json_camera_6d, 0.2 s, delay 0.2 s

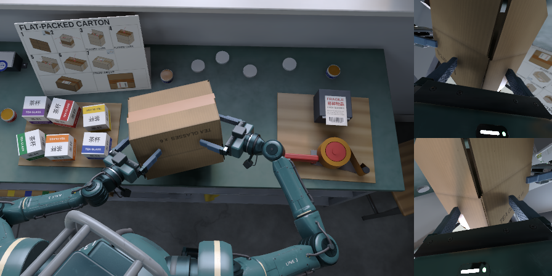R 19 -25 1116, -87 -31 39, -49 68 -54, 110. L -201 26 1103, 58 -64 51, -81 -38 45, 110. Base. Camera 1265, 0 -30 -95
{"right": {"position": [0.019, -0.025, 1.116], "rotation": [0.097, 0.661, 0.744, -0.487, 0.684, -0.544], "gripper": 0.110}, "left": {"position": [-0.201, 0.026, 1.103], "rotation": [0.094, 0.670, 0.736, -0.812, -0.377, 0.446], "gripper": 0.110}, "base": [0.000, 0.000, 0.000]}

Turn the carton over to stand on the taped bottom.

{"right": {"position": [0.004, -0.049, 1.104], "rotation": [0.115, 0.850, 0.514, -0.525, 0.492, -0.695], "gripper": 0.110}, "left": {"position": [-0.208, -0.009, 1.096], "rotation": [0.112, 0.857, 0.504, -0.750, -0.259, 0.608], "gripper": 0.110}, "base": [0.000, 0.000, 0.000]}
